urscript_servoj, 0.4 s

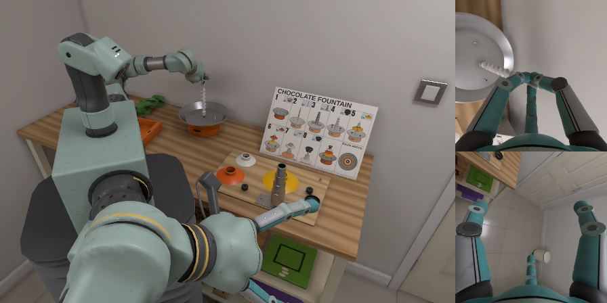R joints 96 116 -36 135 -88 92 -126, 258 -404 446, 80 19 -57, 46 -81 36, 142, tips 0 -82 147, 71 41 147, -71 41 147. L joints 106 93 -97 121 78 -114 -37, 408 640 282, 42 69 -59, -7 68 73, 5, tips 0 5 147, 5 -5 148, -17 -9 146. Torso joints 412. Camera 103 -636 820, 26 76 -59, 95 -32 0
servoj([1.6670, 2.0168, -0.6202, 2.3572, -1.5368, 1.6138, -2.1953]) # right
rq_move(0) # right
set_thumb([0.000, -0.082, 0.147]) # right
set_index([0.071, 0.041, 0.147]) # right
set_middle([-0.071, 0.041, 0.147]) # right
servoj([1.8577, 1.6222, -1.6853, 2.1165, 1.3606, -1.9831, -0.6414]) # left
rq_move(247) # left
set_thumb([0.000, 0.005, 0.147]) # left
set_index([0.005, -0.005, 0.148]) # left
set_middle([-0.017, -0.009, 0.146]) # left
set_torso([0.412])

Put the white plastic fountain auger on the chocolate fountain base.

servoj([1.8452, 1.6250, -1.6947, 2.1185, 1.3416, -1.9643, -0.6373]) # left
rq_move(252) # left
set_thumb([0.000, -0.008, 0.139]) # left
set_index([-0.014, 0.008, 0.134]) # left
set_middle([-0.001, -0.001, 0.138]) # left
